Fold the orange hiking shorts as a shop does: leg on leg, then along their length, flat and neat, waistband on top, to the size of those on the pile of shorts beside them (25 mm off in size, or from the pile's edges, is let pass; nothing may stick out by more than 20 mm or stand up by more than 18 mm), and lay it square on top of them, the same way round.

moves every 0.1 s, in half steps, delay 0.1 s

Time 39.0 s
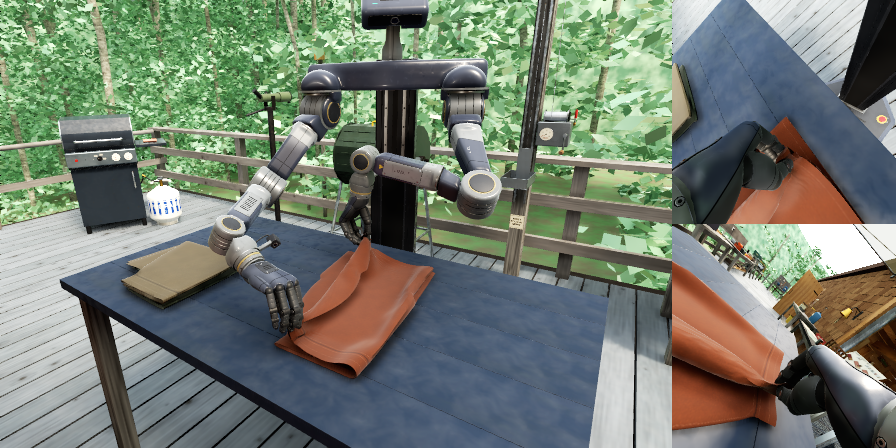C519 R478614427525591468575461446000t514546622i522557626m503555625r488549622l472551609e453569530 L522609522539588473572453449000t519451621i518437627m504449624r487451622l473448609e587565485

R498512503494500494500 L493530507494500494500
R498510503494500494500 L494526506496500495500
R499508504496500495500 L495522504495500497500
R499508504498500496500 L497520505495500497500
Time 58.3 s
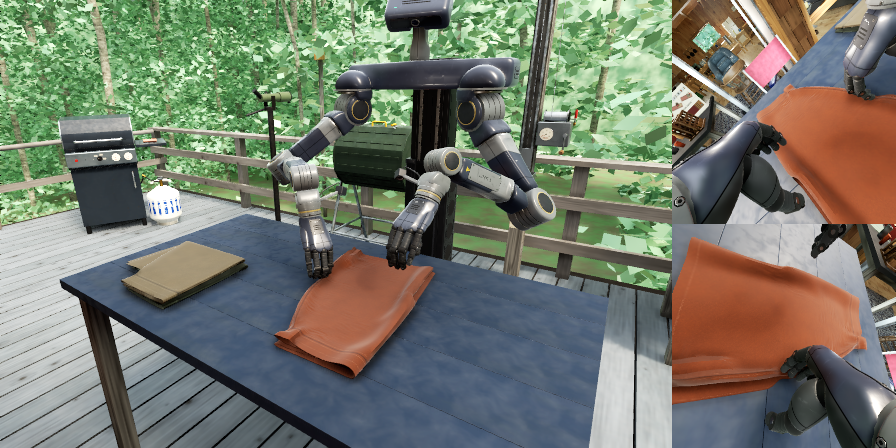C519 R489616501485594531541534416061t515509624i521585626m504585626r487586622l472589609e460565580 L542598469500600500571500570074t515498625i522409626m504409626r487408622l472407608e629581504

R508498527
R508500527500504500500
R510500528500504500500
R510498528500504500500
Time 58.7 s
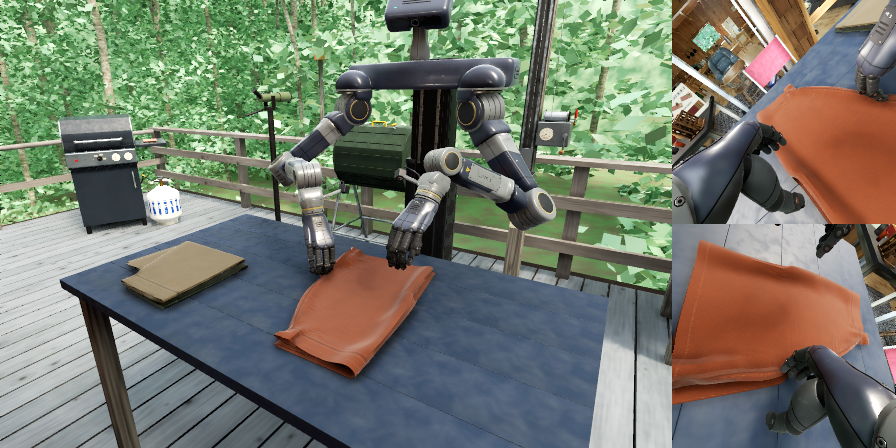C519 R490616507486594531538534414061t515509624i521585625m504585626r487586622l472589609e460568585 L542598469500600500571500570074t515498625i522409626m504409626r487408622l472407608e629581504

R510498528500504500500e498504521
R512498529500504500500e498502521
R510498528500504500500
R510500531502504501500
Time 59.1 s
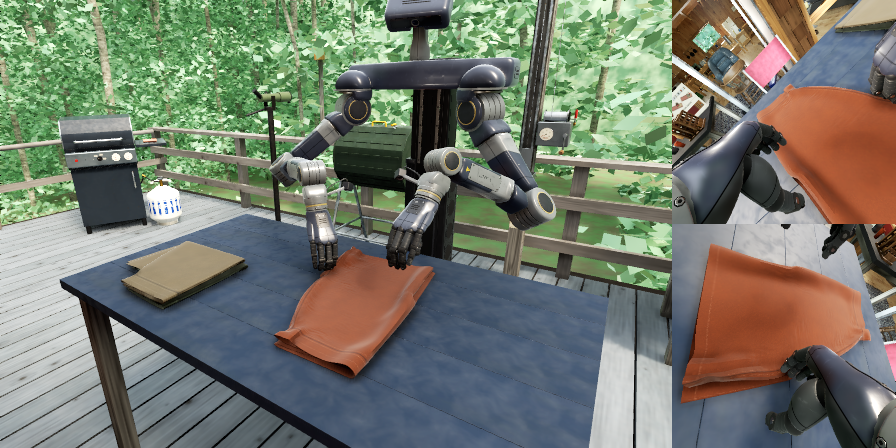C519 R493616513487594531536534413061t515509624i521585625m504585626r487586622l472589609e460569590 L542598469500600500571500570074t515498625i522409626m504409626r487408622l472407608e629581504

R512500529500504500500
R512500529500504500500
R513498531
R513498531500502500500
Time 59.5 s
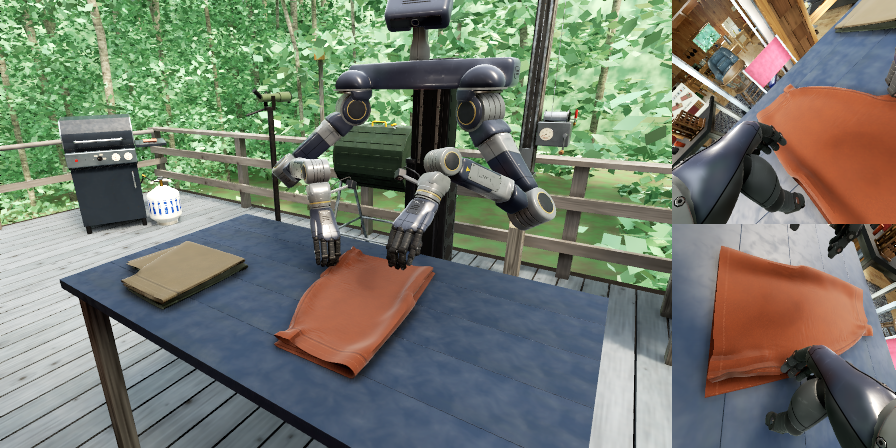C519 R495616520488594532533534412061t515509624i521585625m504585626r487586622l472589609e461571596 L542598469500600500571500570074t515498625i522409626m504409626r487408622l472407608e629581504

R513500531
R513500531
R513498531500502500500
R513498531
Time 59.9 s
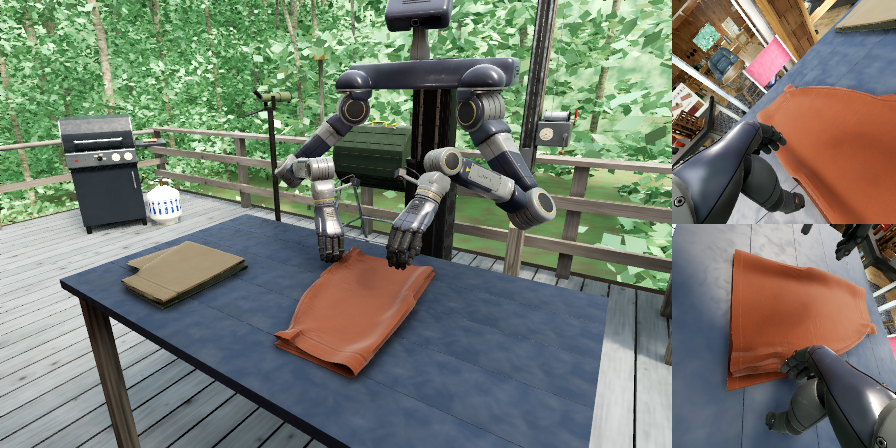C519 R498616526488594531532534411061t515509624i521585625m504585626r487586622l472589609e463573601 L542598469500600500571500570074t515498625i522409626m504409626r487408622l472407608e629581504

R513500531
R515500532e501500520
R515500532
R513500531
